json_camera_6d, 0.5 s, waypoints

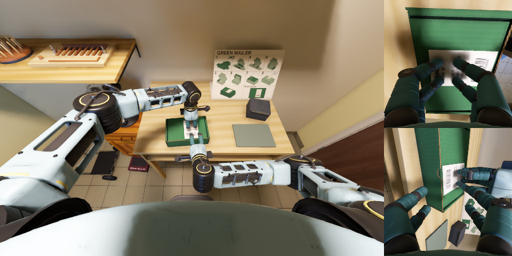R 16 67 595, -8 -37 92, -6 -92 -38, 63, tips 19 -40 131, 19 39 131, -19 39 131, -19 -40 131. L -6 -24 693, 0 52 85, 11 85 -52, 15, tips 18 16 131, 19 -16 131, -19 -15 131, -19 15 130. Base. Head 0 58. Camera 1524, 0 -53 -85
{"right": {"position": [0.016, 0.067, 0.595], "rotation": [-0.995, 0.083, -0.057, -0.056, -0.924, -0.377], "gripper": 0.063, "thumb": [0.019, -0.040, 0.131], "index": [0.019, 0.039, 0.131], "middle": [-0.019, 0.039, 0.131], "ring": [-0.019, -0.040, 0.131]}, "left": {"position": [-0.006, -0.024, 0.693], "rotation": [0.994, -0.094, 0.056, 0.109, 0.846, -0.522], "gripper": 0.015, "thumb": [0.018, 0.016, 0.131], "index": [0.019, -0.016, 0.131], "middle": [-0.019, -0.015, 0.131], "ring": [-0.019, 0.015, 0.130]}, "base": [0.000, 0.000, 0.000], "head": [0.001, 1.011]}

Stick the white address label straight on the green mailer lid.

{"right": {"position": [0.112, 0.063, 0.570], "rotation": [-0.995, 0.091, -0.046, -0.077, -0.965, -0.252], "gripper": 0.065, "thumb": [0.019, -0.041, 0.131], "index": [0.019, 0.040, 0.131], "middle": [-0.019, 0.041, 0.131], "ring": [-0.019, -0.040, 0.131]}, "left": {"position": [-0.002, 0.004, 0.660], "rotation": [0.995, -0.086, 0.052, 0.101, 0.845, -0.526], "gripper": 0.016, "thumb": [0.018, 0.015, 0.131], "index": [0.019, -0.016, 0.131], "middle": [-0.019, -0.016, 0.131], "ring": [-0.019, 0.016, 0.131]}, "base": [0.000, 0.000, 0.000], "head": [0.001, 1.011]}
